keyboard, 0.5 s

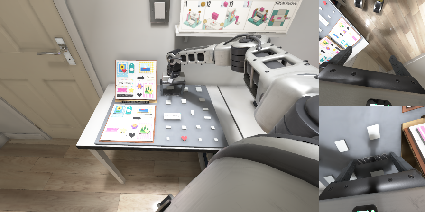R 71 456 547, 0 100 0, -100 0 3, 103. L -290 61 142, 0 100 0, -82 0 -57, 110. Base. Head -35 46. Camera 1289, 0 72 69, 100 0 0

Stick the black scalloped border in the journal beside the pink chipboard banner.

R> f2 x18
